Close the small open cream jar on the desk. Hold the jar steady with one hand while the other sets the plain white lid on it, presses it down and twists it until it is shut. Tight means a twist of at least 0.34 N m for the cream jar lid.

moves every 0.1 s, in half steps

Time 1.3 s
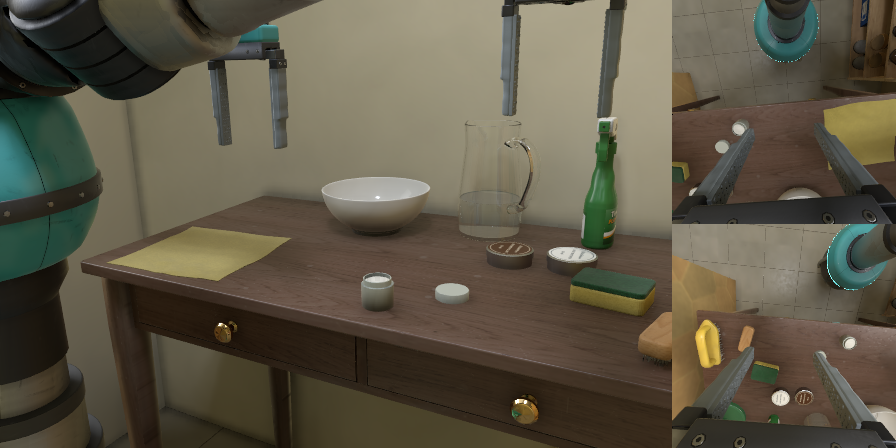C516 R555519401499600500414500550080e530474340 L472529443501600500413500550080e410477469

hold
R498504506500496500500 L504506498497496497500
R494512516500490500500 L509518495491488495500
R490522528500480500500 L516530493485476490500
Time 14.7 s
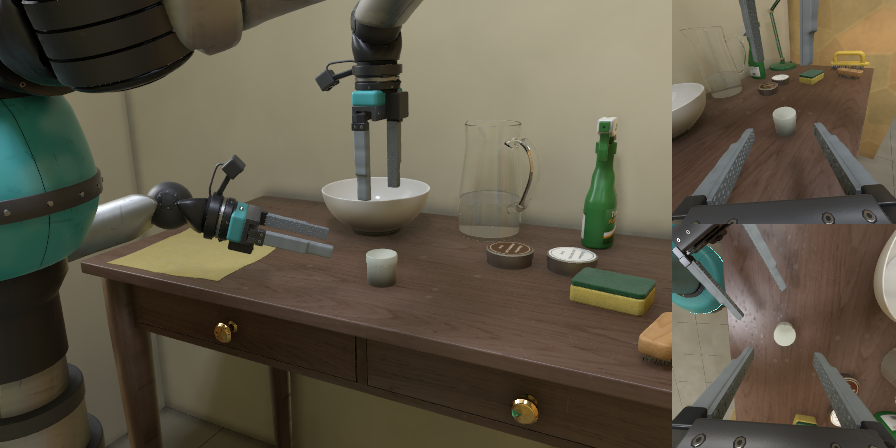C516 R514552460500600500555500584079e521473395 L495568461595529508508501400080e377559430

hold
hold
hold
hold
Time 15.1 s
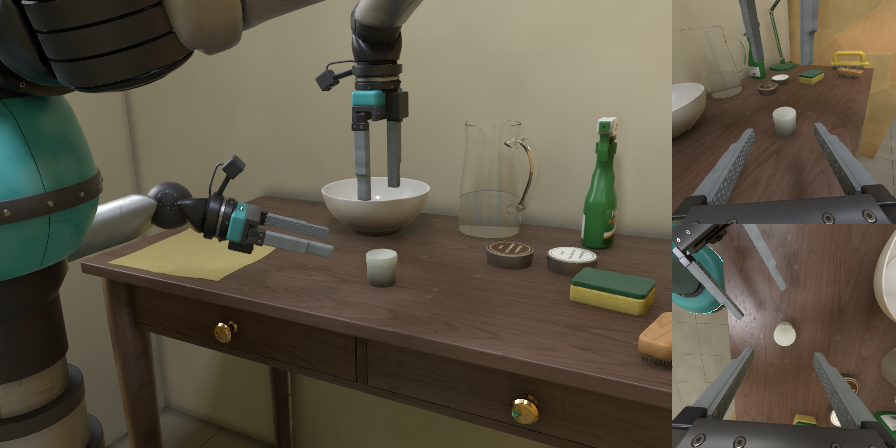C516 R514552460500600500555500584079e521473395 L495568461595529508508501400080e377559430

done
